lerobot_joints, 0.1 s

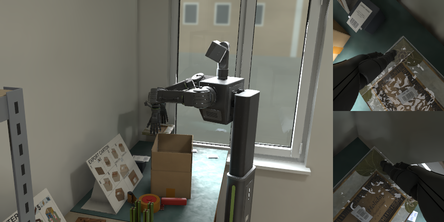R joints 90 24 -118 57 -71 68 -83, 610 -173 1008, -24 58 -78, 26 -73 -63, 31, tips 58 74 73, 27 113 88, 5 121 93, -18 115 89, -39 96 78. L joints 84 -1 -107 57 -84 71 -12, 572 -73 1006, 21 -59 -78, 29 -72 63, 30, tips 58 -74 73, 28 -113 89, 5 -119 95, -18 -114 90, -39 -95 78. Torso joints 869. Base. Camera -697 1707 1714, 53 -80 -26, -83 -56 2
{"right_j1.pos": 90.1, "right_j2.pos": 24.4, "right_j3.pos": -118.1, "right_j4.pos": 56.6, "right_j5.pos": -71.4, "right_j6.pos": 67.9, "right_j7.pos": -82.9, "right_grip.pos": 38, "right_thumb_x.pos": 57.8, "right_thumb_y.pos": 73.8, "right_thumb_z.pos": 72.8, "right_index_x.pos": 27.1, "right_index_y.pos": 113.5, "right_index_z.pos": 87.7, "right_middle_x.pos": 4.6, "right_middle_y.pos": 120.8, "right_middle_z.pos": 93.5, "right_ring_x.pos": -18.3, "right_ring_y.pos": 114.6, "right_ring_z.pos": 89.0, "right_little_x.pos": -39.3, "right_little_y.pos": 95.7, "right_little_z.pos": 78.1, "left_j1.pos": 84.4, "left_j2.pos": -0.7, "left_j3.pos": -107.0, "left_j4.pos": 57.0, "left_j5.pos": -83.7, "left_j6.pos": 70.9, "left_j7.pos": -11.7, "left_grip.pos": 37, "left_thumb_x.pos": 57.5, "left_thumb_y.pos": -73.8, "left_thumb_z.pos": 72.9, "left_index_x.pos": 27.5, "left_index_y.pos": -112.9, "left_index_z.pos": 88.9, "left_middle_x.pos": 4.8, "left_middle_y.pos": -119.0, "left_middle_z.pos": 95.3, "left_ring_x.pos": -18.2, "left_ring_y.pos": -113.6, "left_ring_z.pos": 90.0, "left_little_x.pos": -39.2, "left_little_y.pos": -95.2, "left_little_z.pos": 78.0, "t1.pos": 869.2, "forward.pos": 0.0, "left.pos": 0.0, "turn_left.pos": 0.0}

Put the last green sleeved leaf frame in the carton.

{"right_j1.pos": 90.2, "right_j2.pos": 24.4, "right_j3.pos": -117.6, "right_j4.pos": 56.9, "right_j5.pos": -70.7, "right_j6.pos": 68.2, "right_j7.pos": -82.9, "right_grip.pos": 20, "right_thumb_x.pos": 57.5, "right_thumb_y.pos": 73.4, "right_thumb_z.pos": 72.4, "right_index_x.pos": 27.1, "right_index_y.pos": 101.5, "right_index_z.pos": 96.7, "right_middle_x.pos": 4.7, "right_middle_y.pos": 120.3, "right_middle_z.pos": 93.9, "right_ring_x.pos": -18.3, "right_ring_y.pos": 104.6, "right_ring_z.pos": 96.0, "right_little_x.pos": -39.2, "right_little_y.pos": 95.6, "right_little_z.pos": 78.2, "left_j1.pos": 84.8, "left_j2.pos": -0.8, "left_j3.pos": -106.7, "left_j4.pos": 57.2, "left_j5.pos": -83.4, "left_j6.pos": 70.2, "left_j7.pos": -11.4, "left_grip.pos": 18, "left_thumb_x.pos": 57.1, "left_thumb_y.pos": -73.4, "left_thumb_z.pos": 73.0, "left_index_x.pos": 26.6, "left_index_y.pos": -104.5, "left_index_z.pos": 94.8, "left_middle_x.pos": 4.8, "left_middle_y.pos": -116.1, "left_middle_z.pos": 97.2, "left_ring_x.pos": -17.2, "left_ring_y.pos": -104.0, "left_ring_z.pos": 97.0, "left_little_x.pos": -39.3, "left_little_y.pos": -95.3, "left_little_z.pos": 77.9, "t1.pos": 894.9, "forward.pos": -0.1, "left.pos": 0.0, "turn_left.pos": 0.0}
